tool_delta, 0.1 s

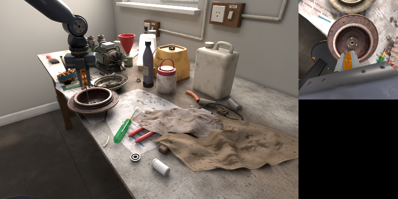R -261 329 716, 0 100 0, 99 0 15, 19. Base. Camera 461, 0 49 87, 100 0 0

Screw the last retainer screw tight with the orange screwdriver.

R500500500500500441481 B500500500
